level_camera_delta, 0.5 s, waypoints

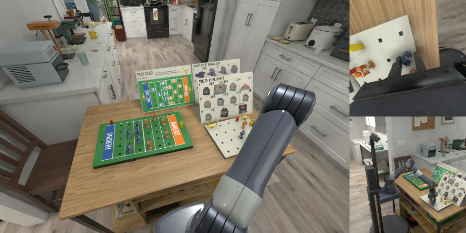R 486 670 511, 17 98 6, 32 0 -95, 34. Base. Head -14 44. Camera 726, 0 69 72, 100 0 0

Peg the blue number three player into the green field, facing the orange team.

R500499501501500500466
